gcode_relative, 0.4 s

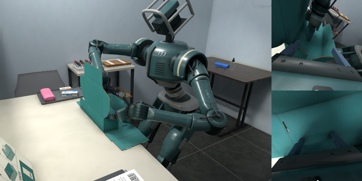R 430 -32 815, 0 0 -100, -4 100 0, 90. L 399 116 891, -5 -91 -41, -98 -2 17, 109. Base. Camera 848 942 1374, -50 -78 -37, -85 53 3

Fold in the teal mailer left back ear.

T1 G91 G1 X0.0 Y0.0 Z0.0 A0.0 B0.0 C0.0 S90.3
T2 G91 G1 X3.7 Y-3.2 Z-5.5 A0.1 B-5.6 C0.0 S97.5
